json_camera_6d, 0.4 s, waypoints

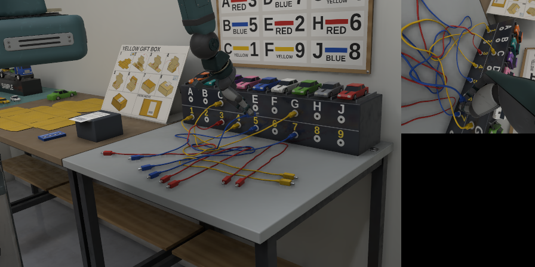R 135 -59 1216, 69 72 -1, -6 8 100, 0, tips 15 36 124, 16 57 126, 6 45 63. Base. Camera 407, -7 -96 -28
{"arm": {"position": [0.135, -0.059, 1.216], "rotation": [-0.720, 0.687, -0.098, -0.061, 0.079, 0.995], "gripper": 0.000, "thumb": [0.015, 0.036, 0.124], "index": [0.016, 0.057, 0.126], "middle": [0.006, 0.045, 0.063]}, "base": [0.000, 0.000, 0.000]}

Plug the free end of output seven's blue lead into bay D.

{"arm": {"position": [0.095, -0.076, 1.275], "rotation": [-0.546, 0.721, -0.426, -0.336, 0.278, 0.900], "gripper": 0.000, "thumb": [0.017, 0.053, 0.118], "index": [0.019, 0.040, 0.119], "middle": [0.006, 0.045, 0.063]}, "base": [0.000, 0.000, 0.000]}
